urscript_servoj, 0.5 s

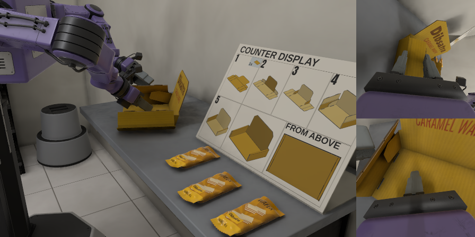R joints 87 33 61 123 -2 64 74, 459 4 21, 64 40 -66, 53 -85 1, 0. L joints 90 65 58 136 -21 44 138, 467 102 81, 73 -51 -45, 0 -66 75, 43. Torso joints 712. Base. Camera 463 -1072 386, 9 93 -35, 100 -10 0
servoj([1.5227, 0.5779, 1.0693, 2.1477, -0.0327, 1.1155, 1.2882]) # right
rq_move(255) # right
servoj([1.5657, 1.1271, 1.0062, 2.3669, -0.3586, 0.7606, 2.4143]) # left
rq_move(139) # left
set_torso([0.712])
set_base([0.000, 0.000, 0.0000])

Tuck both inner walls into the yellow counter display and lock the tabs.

servoj([1.5108, 0.5680, 1.0625, 2.1208, -0.0062, 1.0982, 1.2844]) # right
servoj([1.7768, 0.8769, 0.9064, 2.3658, -0.0711, 1.1090, 1.9993]) # left
rq_move(152) # left
set_torso([0.711])
